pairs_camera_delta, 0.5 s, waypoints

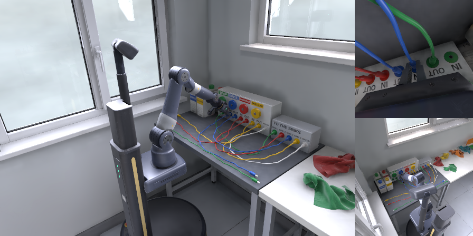R 359 -27 1793, 59 47 65, -57 -32 76, 14. Base. Camera 812, -6 -90 -42

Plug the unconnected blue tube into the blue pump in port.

position x=+16 y=-7 z=+9 rotation rx=+1.1 ry=+0.6 rz=-1.6 grip=-13 | base forward=+0 left=+0 turn_left=+0.0
